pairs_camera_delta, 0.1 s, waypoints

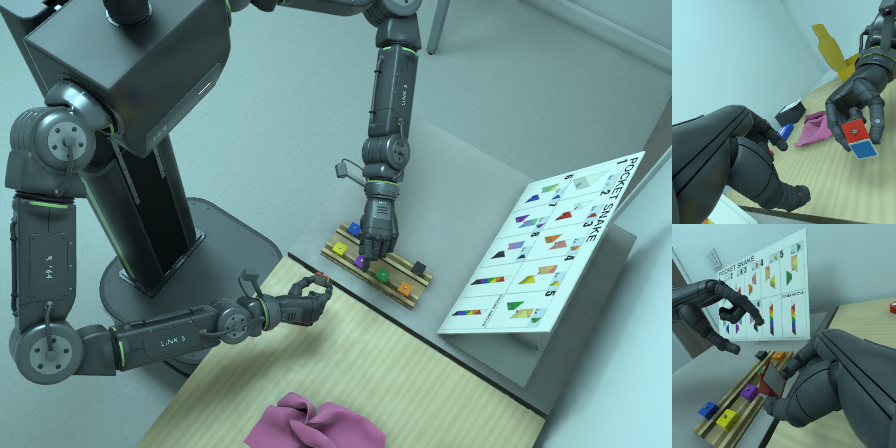R -29 112 1299, 38 -45 81, 91 36 -22, 10, tips 13 23 104, 13 54 106, 5 38 53, -9 36 47, -18 35 43. L 52 64 1283, -20 83 51, -7 -53 84, 28, tips 13 -11 105, 13 -66 105, 5 -37 62, -8 -34 55, -18 -33 50. Base. Camera 1292, 5 -47 -88

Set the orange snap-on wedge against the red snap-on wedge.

R: position x=-1 y=+1 z=+0 grip=-10 thumb thumb_x=+1 thumb_y=+14 thumb_z=-4 index index_x=+2 index_y=-14 index_z=-5 middle middle_x=+0 middle_y=+0 middle_z=+0 ring ring_x=+1 ring_y=-1 ring_z=+1 little little_x=+1 little_y=-1 little_z=+0 | L: position x=+51 y=+2 z=+5 rotation rx=+6.7 ry=-16.6 rz=-9.5 grip=-13 thumb thumb_x=+0 thumb_y=-7 thumb_z=-1 index index_x=+1 index_y=+7 index_z=-1 middle middle_x=+0 middle_y=+0 middle_z=-1 ring ring_x=+0 ring_y=+0 ring_z=+0 little little_x=+0 little_y=+0 little_z=+0 | base forward=+0 left=+1 turn_left=+0.0
